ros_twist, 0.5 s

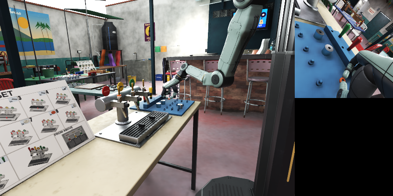R 514 -309 802, 7 -6 -100, 94 34 4, 3, tips 22 39 129, 25 69 131, 8 53 78, -13 50 69. Base. Camera 261 948 1149, 31 -92 -25, -95 -31 -4

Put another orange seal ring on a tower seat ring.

twist: {linear: {x: 0.002, y: 0.005, z: 0.022}, angular: {x: 0.00, y: 0.00, z: 0.00}}
gripper: {position: 0.000}
thumb: {thumb_x: 0.000, thumb_y: 0.000, thumb_z: 0.000}
index: {index_x: 0.000, index_y: 0.000, index_z: 0.000}
middle: {middle_x: 0.000, middle_y: 0.000, middle_z: 0.000}
ring: {ring_x: 0.000, ring_y: 0.000, ring_z: 0.000}
cmd_vel: {linear: {x: 0.000, y: 0.000}, angular: {z: 0.000}}
